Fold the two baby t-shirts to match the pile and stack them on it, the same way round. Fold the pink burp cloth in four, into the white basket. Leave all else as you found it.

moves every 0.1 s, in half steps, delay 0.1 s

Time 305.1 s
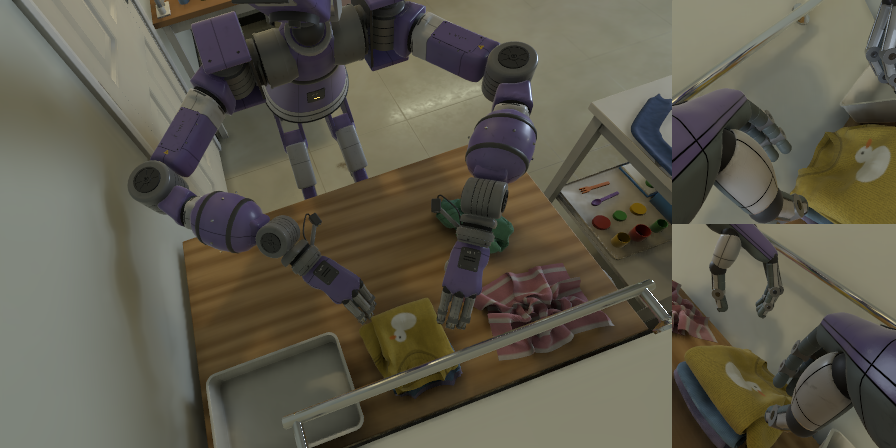C559 R490685310537588471569453445019t515530624i521564625m504564625r487565622e386649365 L532679305487591462531540586046t515484625i521423625m504422625r487422622e572635413

R491518545503494505500 L481498509516516488500t500507500i500493500m500493500r500493499
R492520546505496506500i500501500m500502500r500501500 L477496508515516486500t500503500i500497500m500497500r500497499
R497520545505496506500t500499500i500501500m500501500 L473496506515516486500t500508500i500493500m500493500r500493500
R497520543505496506500t500499500i500501500m500501500r500501500e490500505 L471496506515518484500t500504500i500497500m500497500r501497500
R496520541505496504500e490498505 L469496505516518482500t500508500i500493500m500493500r501493500
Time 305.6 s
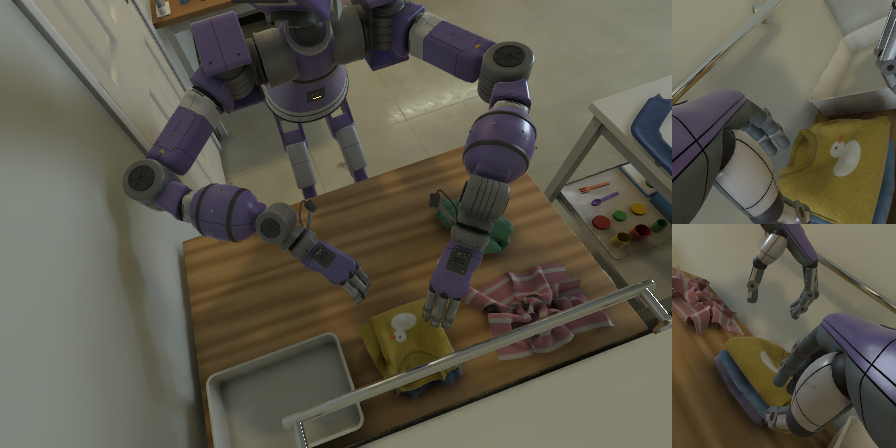C559 R488689322534591475573458447021t515529624i521565625m504565625r487566622e382650368 L527679308492597476547525585061t515491625i521415626m504415625r487415621e568632408

R497518537505496506500t500499500i500501500m500501500r500501500 L468496503514518481500t500504500i500496500m500496500r500496500
R500516534503496505500 L468498501512516483500t500507500i500493500m500493500r500493500
R501514530503496505500t500498500i500502500m500501500r500501500 L467502498512516483500m500495500
R503512526505496504500t500499500i500501500m500501500r500501500 L465502498512516483500t500506500i500493500m500493500r500494500
R501512523505496504500t500498500i500502500m500502500r500502500 L459502496512516481500t500505500m500495500r500495500
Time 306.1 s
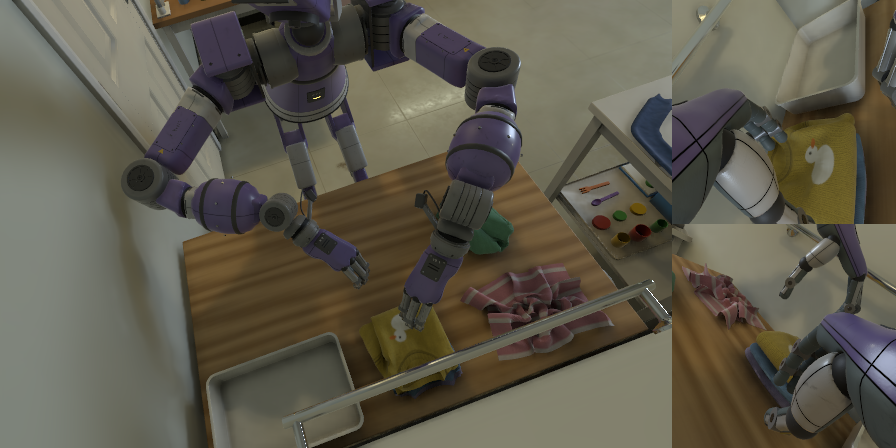C559 R488694332531593479577463448024t515527624i521566625m504566625r487567622e380651369 L519678309505599489562505578080t515501625i521406626m504406625r488406622e559629401

R503512524503496505500i500501500 L456504493512516481500t500506500i500494500m500494500r500494500
R504510522503496505500t500498500i500502500 L454508492510516480500t500505499i500495500m500495500r500495500
R506508521503496505500i500501500m500501500r500501500 L452510492510516480500t500504499i500496499m500495500r500495500
R507506519503496505500i500501500r500501500 L452512492508514480500t500504499i500497499m500495500r500495500
R505506518 L453512490508514481500
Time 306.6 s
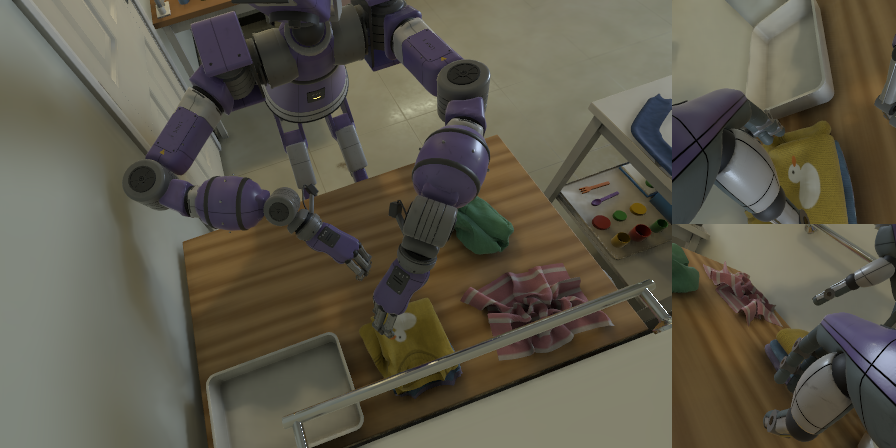C559 R488697338527595483580468450029t515525624i521569625m504569625r487569622e382651369 L507680307523597498573484566096t515509624i521399626m504397625r487396622e538627390

R506506516503498503500 L459514490508514481500
R506506514 L461518490505514483500
R505504512501500502500 L467524492505514485500
R503502511501500502500 L473530494504512487500
R502500507501500502500 L479530494503508489500
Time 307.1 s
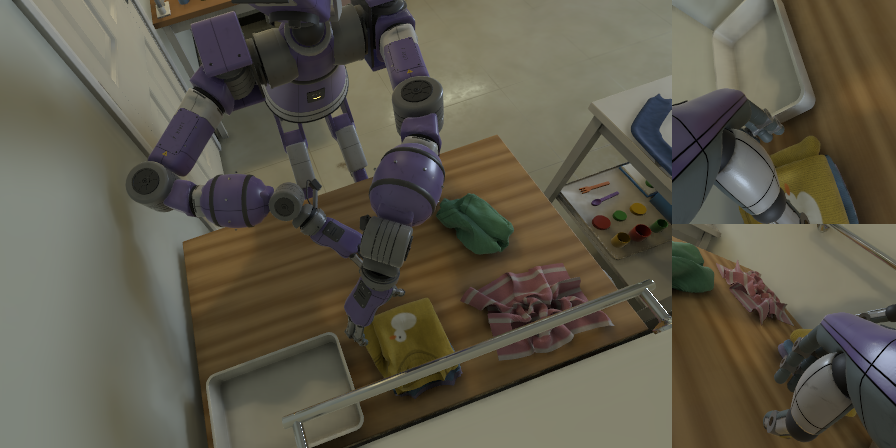C559 R490699342525596485582471450029t515525624i521569625m504569625r487570622e383652368 L498684305537593500577470556096t515511623i522395625m504394625r487394622e521630386

R503502505 L485522495500506492500
L490514499
R501500502 L498506499
L501502498501500498500
hold
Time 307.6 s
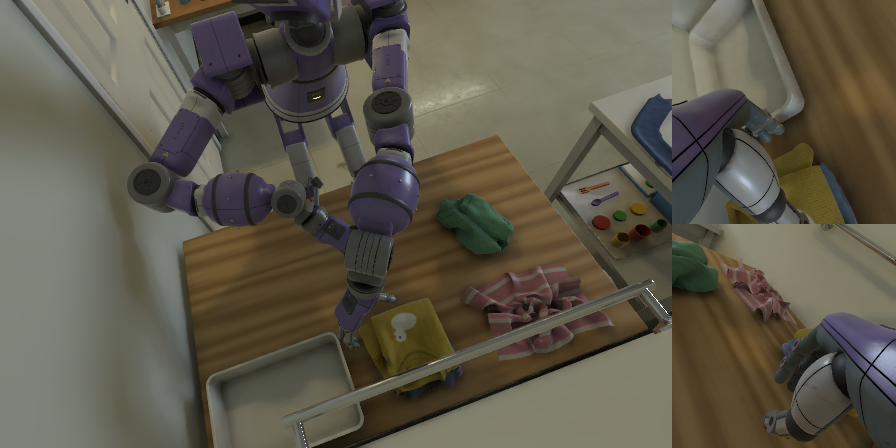C559 R490699344524596485582472450029t515525624i521569625m504569625r487570622e383652368 L495689304542591499578464552096t515511623i522395625m504394625r487394622e507634386

hold
hold
L502500501
hold
L500504500
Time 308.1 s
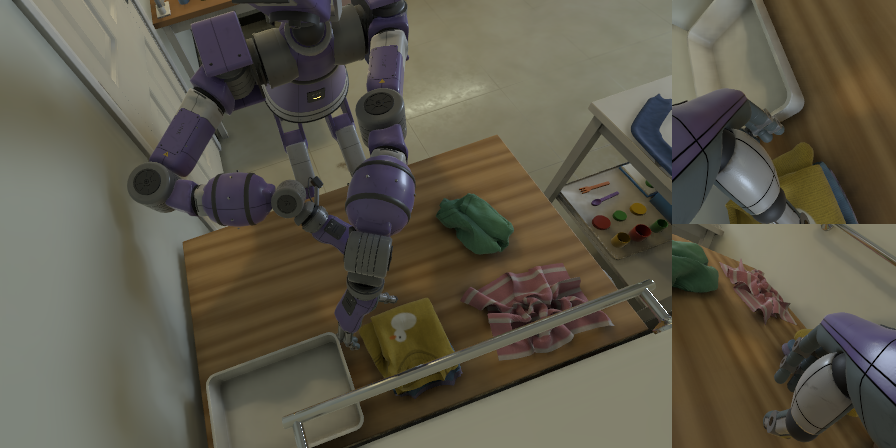C559 R490699344524596485582472450029t515525624i521569625m504569625r487570622e383652368 L495689304543590500578464551096t515511623i522395625m504394625r487394622e506634386

L500508500
L500510500
L500512500e512504502
L500512500
L500512500
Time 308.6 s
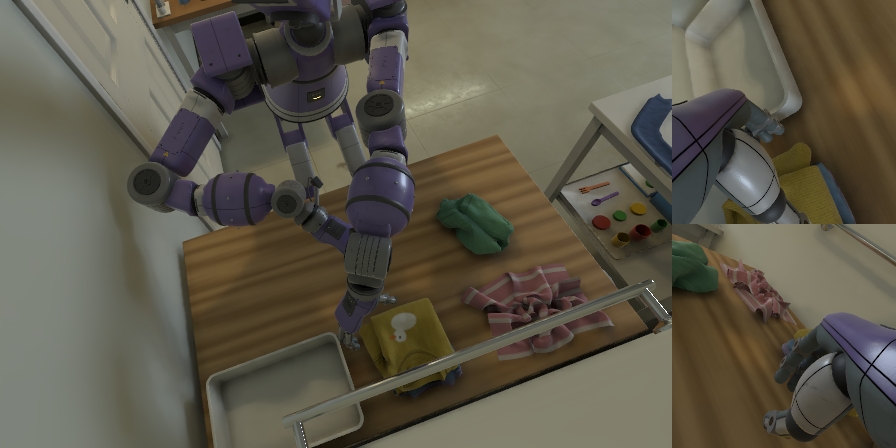C559 R490699343524596485582472450029t515525624i521569625m504569625r487570622e383652368 L495691304543590500578464551096t515511623i522395625m504394625r487394622e506635386

L498512501
L499512502
L502510501
L502512501
L502512501
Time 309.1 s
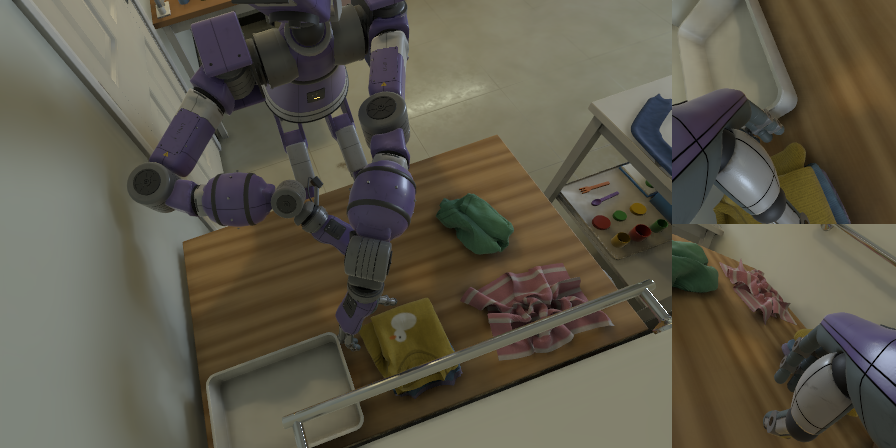C559 R490699343524596485582472450029t515525624i521569625m504569625r487570622e383652368 L495695304543590500578463551096t515511623i522395625m504394625r487394622e507636386

L502512501
L502512501
L502512501
L504510501499498502500
L504508501
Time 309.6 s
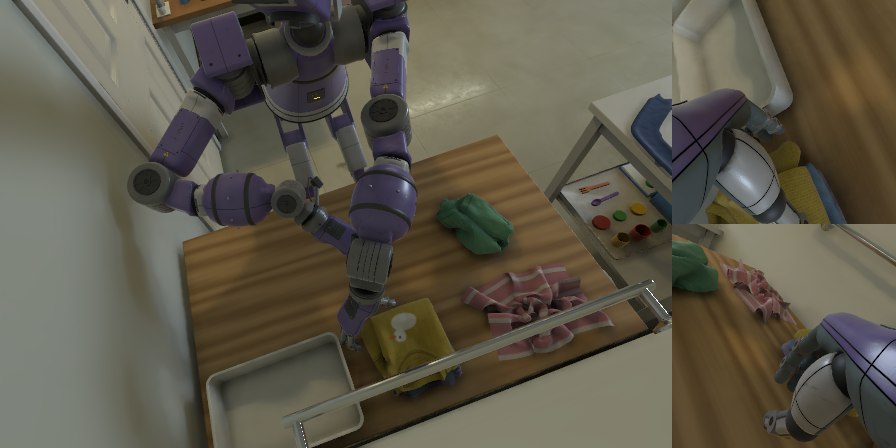C559 R490699343524596485582472450029t515525624i521569625m504569625r487570622e383652368 L495698305542591500578464552096t515511623i522395625m504394625r487394622e510638386

L504506501500500500500
L504506501
L506504502
L508502502
L509500505
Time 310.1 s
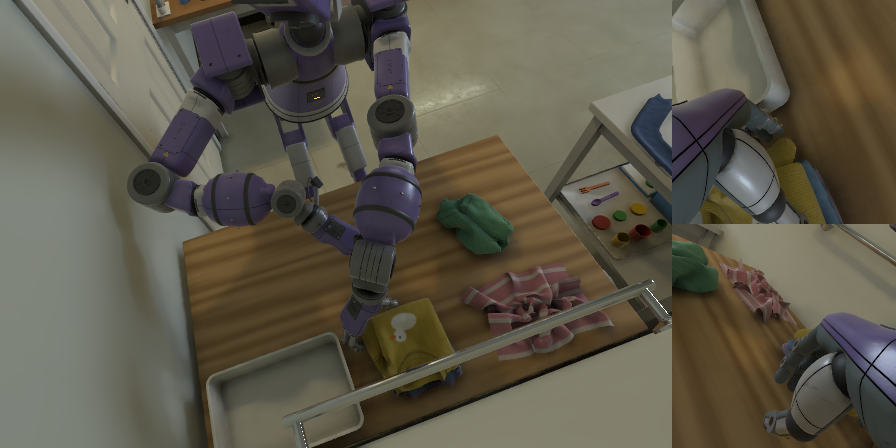C559 R490699343524596485582472450029t515525624i521569625m504569625r487570622e383652368 L497700305542591500577464552096t515511623i522395625m504394625r487394622e513638386

L511498503
L511498503
L511498503
L511498503e522504503
L511498503e522506504
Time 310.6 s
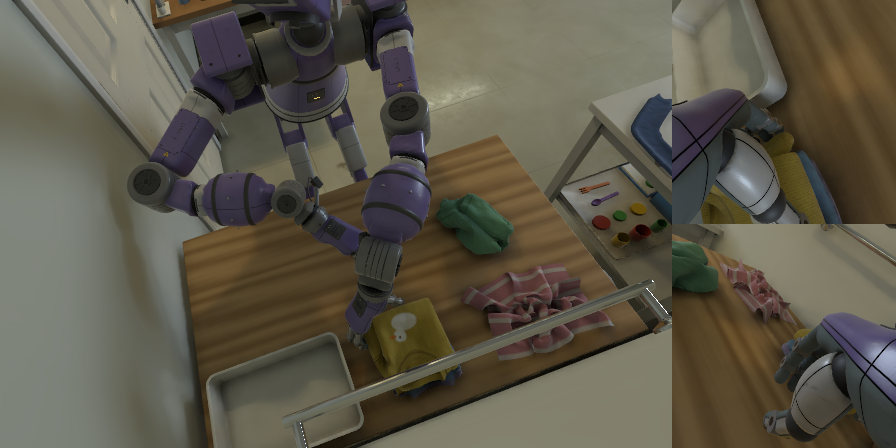C559 R490699343524596485582472450029t515525624i521569625m504569625r487570622e383652368 L499699306542591500577464552096t515511623i522395625m504394625r487394622e518638386

L511500505
L511498503
L510498503
L511496503
L511496503
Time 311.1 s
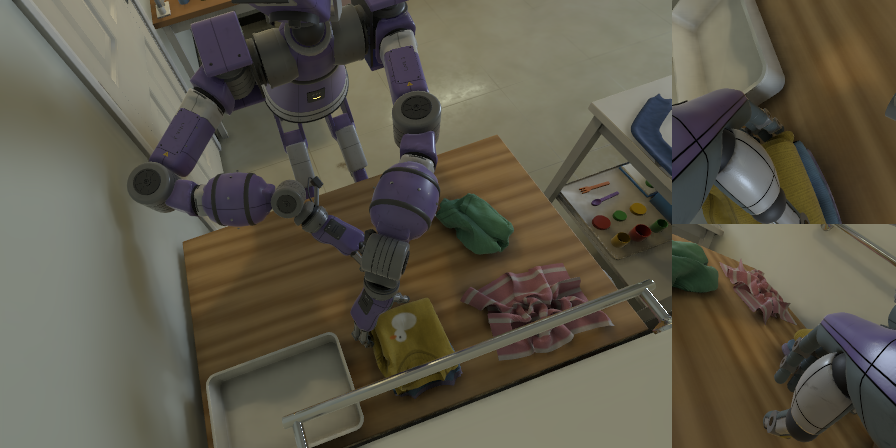C559 R490699343524596485582472450029t515525624i521569625m504569625r487570622e383652368 L502699307542591500577464552096t515511623i522395625m504394625r487394622e523638387

L511494503
L510494503
L510496503
L510496503
L510494503
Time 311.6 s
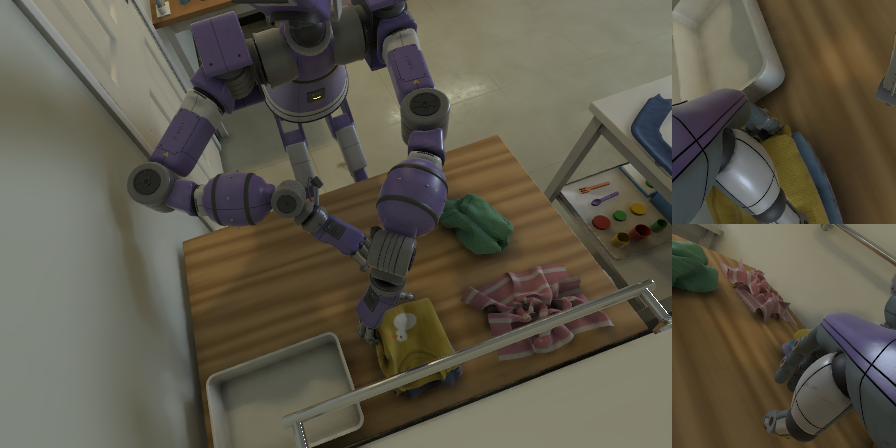C559 R490699344524596485582472450029t515525624i521569625m504569625r487570622e383652368 L505697308542591500578464552096t515511623i522395625m504394625r487394622e527637387

L508496502
L504498501
hold
hold
hold
L496500499
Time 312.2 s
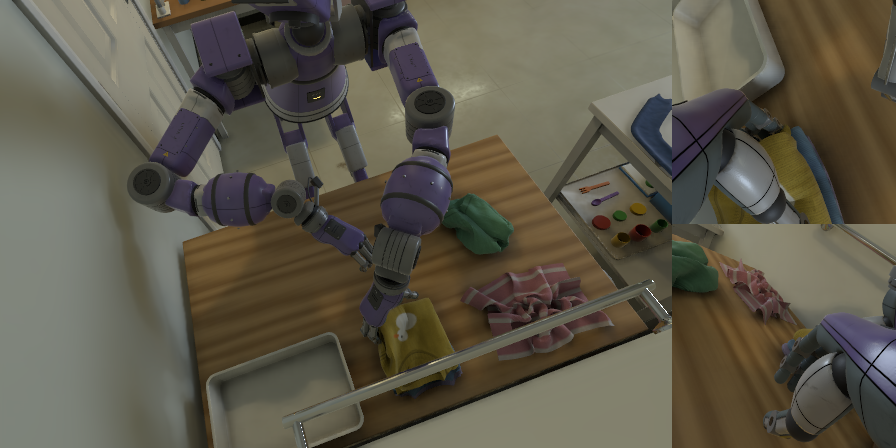C559 R490699343524596485582472450029t515525624i521569625m504569625r487570622e383652368 L506696308542591500577464552096t515511623i522395625m504394625r487394622e529637388

L492500498
L487498496
L483498495
L479500494
L478500491
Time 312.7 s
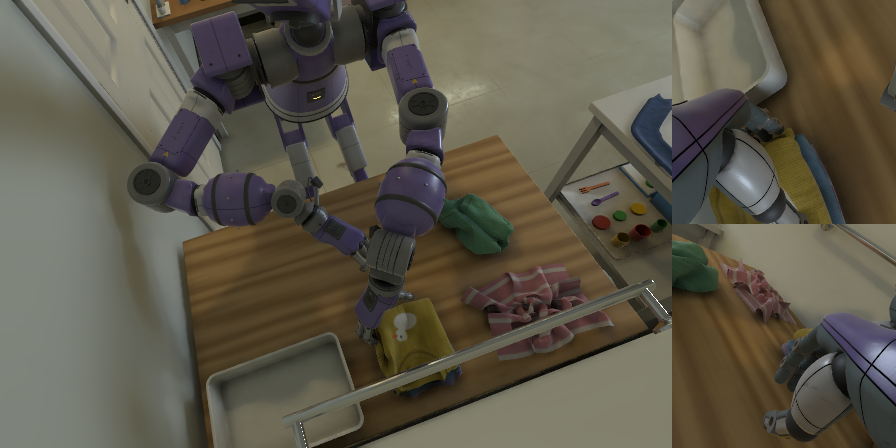C559 R490699343524596485582472450029t515525624i521569625m504569625r487570622e383652368 L503696307542591500577464552096t515511623i522395625m504394625r487394622e526637387

L481500492
L485500493
L488500490496500499500
L491500487494500498500
L493502483492500498500
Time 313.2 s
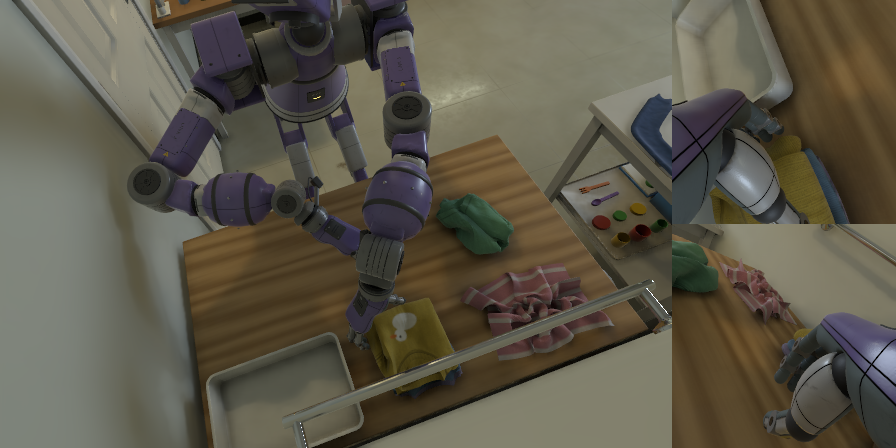C559 R490699343524596485582472450029t515525624i521569625m504569625r487570622e383652368 L499696305542591499577464552096t515511623i522395625m504394625r487394622e518637386

L496504478490500497500
L497506476487502496500
L499506475487502496500
L504506474487500496500
L503506478487500496500
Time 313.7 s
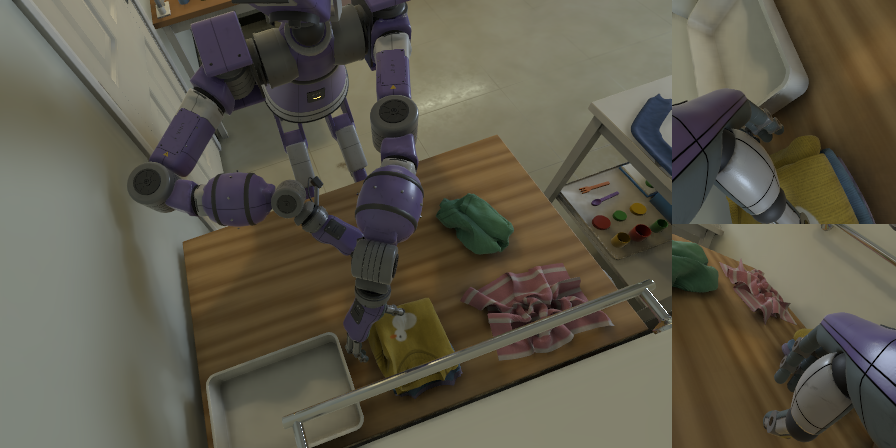C559 R490699343524596485582472450029t515525624i521569625m504569625r487570622e383652368 L499698298545588489576468556096t515511623i522395625m504394625r487394622e510639386

L503504482489500495500
L504504487492500498500
L500502492496500499500
hold
hold
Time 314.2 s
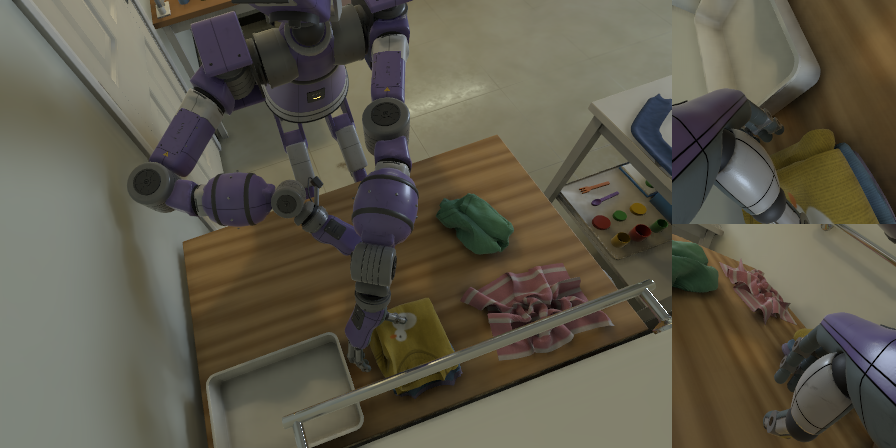C559 R490699343524596485582472450029t515525624i521569625m504569625r487570622e383652368 L499698295547587484576469558096t515511623i522395625m504394625r487394622e508640386

hold
L499500502
L499500504
L500498506
L497498510500502500500
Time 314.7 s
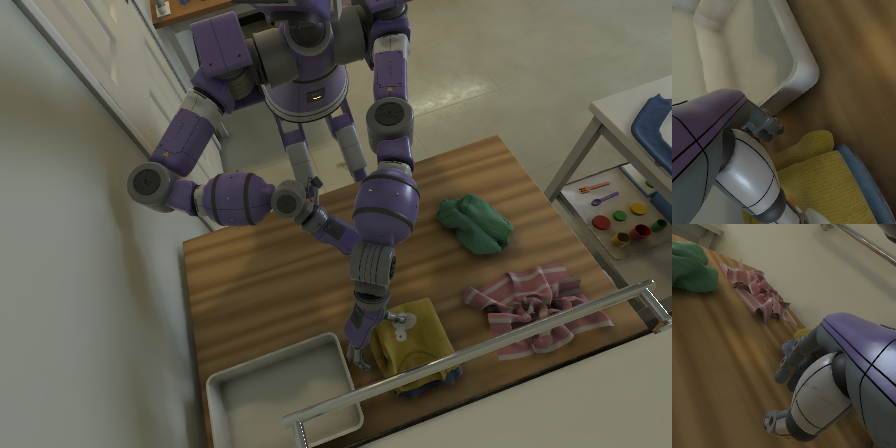C559 R490699343524596485582472450029t515525624i521569625m504569625r487570622e383652368 L499698295548586484576469558096t515511623i522395625m504394625r487394622e510640386

L497498511502502499500
L497500511
L498500512502500499500
L498498512502502499500t500499500i500501500m500501500r500501500
L498498512
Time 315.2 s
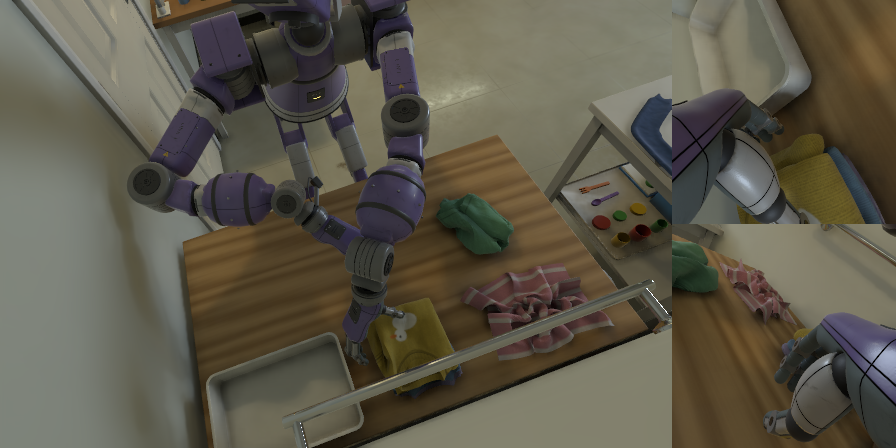C559 R490699343524596485582472450029t515525624i521569625m504569625r487570622e383652368 L499698298549586484576467556096t515511623i522395625m504394625r487394622e518639386

L498498512502500499500r500501500
L501498511505500497500t500499500i500498499m500502500r500502500
L501498511
L501498511503500497500t500496501m500501500r500503500
L506498508503498497500t500498501i500498499m500502500
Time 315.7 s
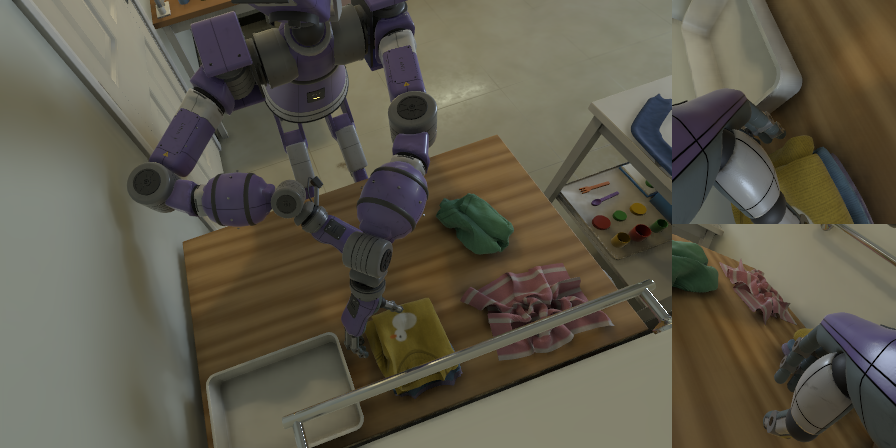C559 R490699343524596485582472450029t515525624i521569625m504569625r487570622e383652368 L499697302550586486576465555096t515509623i521401626m504396625r488396622e521638386

L506498506505498497500t500496501i500499499m500504500r500503500
L508500507505498497500i500499499m500504500r500503500
L508500507503498497500m500503500
L511498505503498497500t500497500m500504500r500504500
L511498505504498495500i500496498
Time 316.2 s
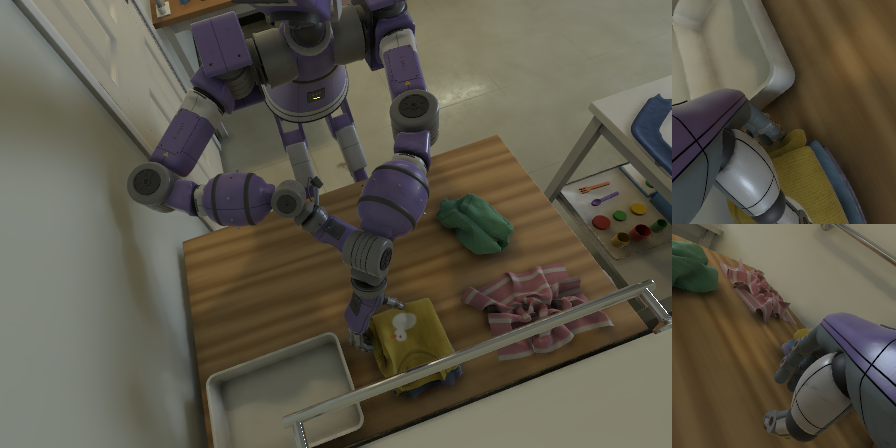C559 R490699343524596485582472450029t515525624i521569625m504569625r487570622e383652368 L501697303553584490574461555087t515505625i521405627m504401625r488401622e522637386

L509498505504498495500i500496498
L509500505503498497500i500492498r500502500
L509498505503498497500t500493501i500496499m500502500r500502500
L511498505505498497500t500499500i500494498r500501500
L510498503506498495500t500497499i500503499m500505500r500505500
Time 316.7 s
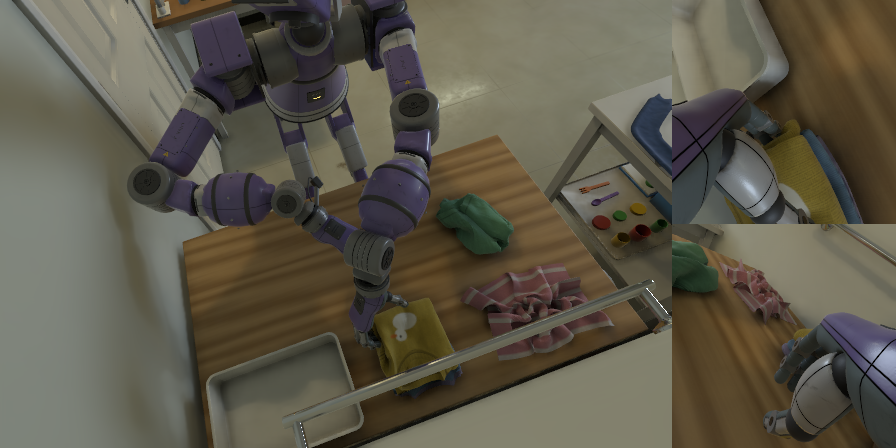C559 R490699344524596485582472450029t515525624i521569625m504569625r487570622e383652368 L504696305556583494571456555082t515499625i521400626m504405625r488405622e522636386

L510500503t500499499i500509499m500505500
L510500503504500495500t500497500i500512500m500505500r500505500
L514500502504498495500t500497500i500501500m500501500r500503500
L510500503506498495500t500487500i500503501m500504500r500504500
L508500502t500499500i500501500m500501500
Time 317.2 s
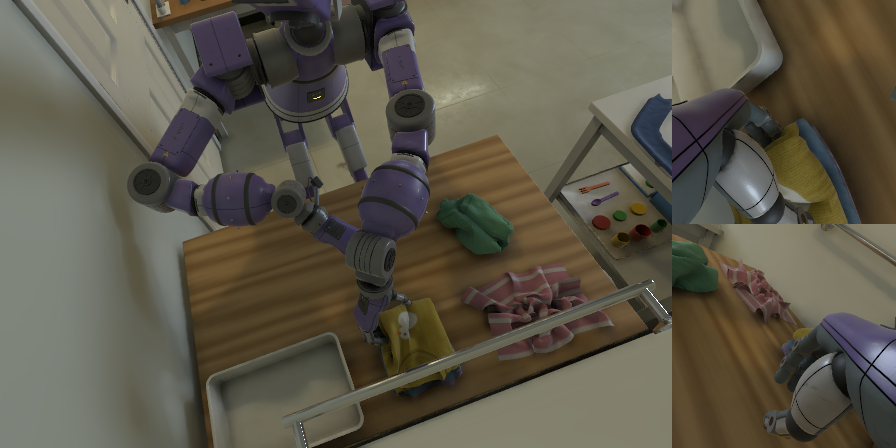C559 R490699344524596485582472450029t515525624i521569625m504569625r487570622e383652368 L507696306559581498568451554071t515494624i521407626m504410625r488411622e520637386

L506500502503498497500t501491500i500509500m500504500r500504500
Lt500503500i500499500m500501500r499500500
Lt500499500i500499500r499500500
Lt500504500i500500499r500498500
Li500503500
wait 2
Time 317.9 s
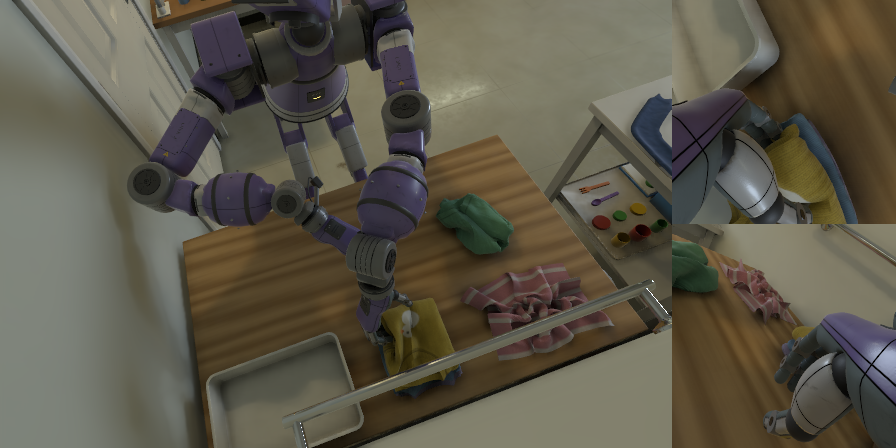C559 R490699344524596485582472450029t515525624i521569625m504569625r487570622e383652368 L507696306560580500567449554065t515493625i521412625m504413625r487412622e518637386

L498500499
L495498496t500502500i500499500m500499500
L489498497499502502500
L483498495t500502500i500498500m500498500r500498500
L481498494494504505500t500504500i500496500m500496500r500495500
L476500495491504510500t500502500i500498500m500498500r500498500
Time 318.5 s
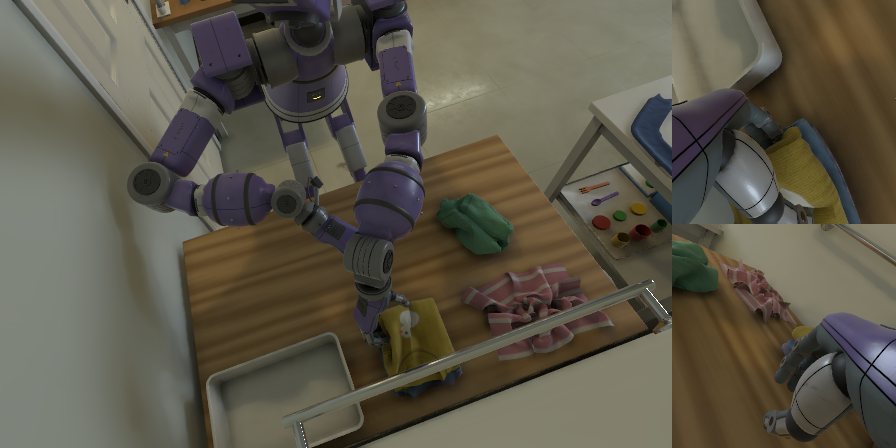C559 R490699344524596485582472450029t515525624i521569625m504569625r487570622e383652368 L505696305560580499568450553068t515495625i521412626m504412625r488412622e515637386

L476498497492504512500t500507500i500494500m500494500r500494500
L472500496494506513500t500502500i500498500m500498500r500498500
L476498497492506514500t500505500i500496500m500495500r500495500
L485496502491506516500t500501500i500499500m500499500r500499500
L496488507492508519500
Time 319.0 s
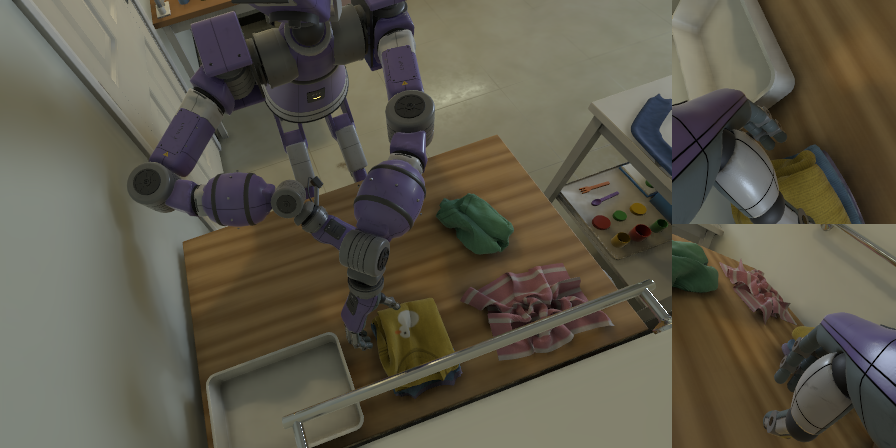C559 R490699343524596485582472450029t515525624i521569625m504569625r487570622e383652368 L498696304551586491575461553079t515500625i521406626m504406625r487406622e521637386

L497480510492510519500i500499500m500501500
L499472510490508518500r500502500
L498470512490506518500t500492501i500503500m500503500r500504500
L500474513495504517500t500498500i500502500r500503500
L501482511497500516500t500497499i500503499m500503500r500503500
